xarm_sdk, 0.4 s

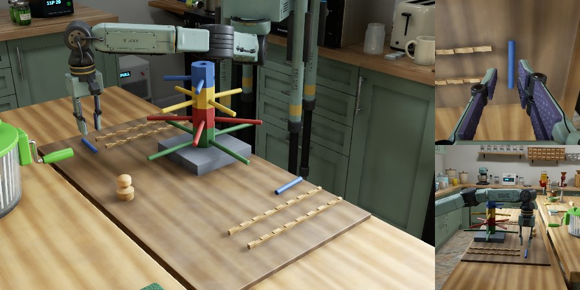R 789 -261 79, -1 0 -100, 84 -55 -1, 30. Base. Camera 1832 561 621, -83 -35 -43, -39 92 -1
arm.set_servo_cartesian([789.4, -261.4, 79.4, -179.7, 0.2, 56.9])
arm.set_gripper_position(213)
base.move(0.0, 0.0, 0.0)

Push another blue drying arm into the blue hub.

arm.set_servo_cartesian([797.1, -264.1, 63.0, -180.1, 0.0, 57.2])
base.move(0.1, 0.1, 0.0)
